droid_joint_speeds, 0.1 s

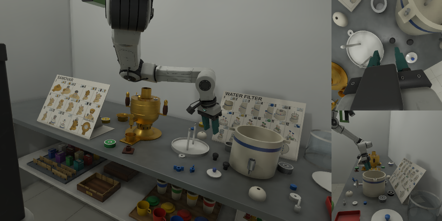R joints -40 60 101 116 -43 -81 -52, 702 -189 150, 30 -15 -94, -45 -89 0, 43. Torso joints 508. Base. Camera -165 -381 469, 86 42 -28, 46 -88 9

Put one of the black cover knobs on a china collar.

[0.14, -0.18, 0.29, -0.47, 0.21, 0.46, 0.10, 0.55, 0.006, 0.000, 0.000, 0.00]
